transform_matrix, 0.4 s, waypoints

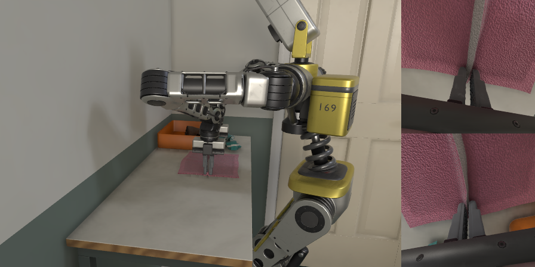R 392 -89 816, 1 1 -100, 92 40 1, 5. L 302 112 816, 1 0 -100, -92 -40 -1, 8. Base. Camera -201 969 1227, 51 -82 -26, -85 -53 2
right matrix: -0.398 0.917 0.013 0.392 0.917 0.398 0.005 -0.089 0.000 0.014 -1.000 0.816; gripper: 0.005
left matrix: 0.398 -0.917 0.011 0.302 -0.917 -0.398 -0.004 0.112 0.008 -0.008 -1.000 0.816; gripper: 0.008
base: 0.000 0.000 0.000

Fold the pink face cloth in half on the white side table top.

right matrix: -0.398 0.917 0.005 0.391 0.917 0.398 0.002 -0.091 0.000 0.005 -1.000 0.812; gripper: 0.000
left matrix: 0.398 -0.917 0.002 0.301 -0.917 -0.398 -0.007 0.111 0.007 0.001 -1.000 0.813; gripper: 0.003
base: 0.000 0.000 -0.001
